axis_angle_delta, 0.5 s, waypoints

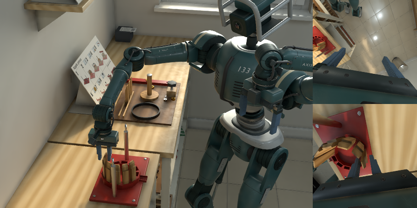R 579 -205 109, 2 0 -100, 71 -71 1, 28. L 334 319 479, 0 0 -100, 0 100 0, 110. Base. Camera 1185 964 1158, -51 -69 -52, -81 59 1

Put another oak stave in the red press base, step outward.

right position: -4.0 -4.4 6.2; rotation: -0.67 -0.73 0.14 0.6
left position: 0.0 0.0 0.0
base: 0.0 0.0 0.0
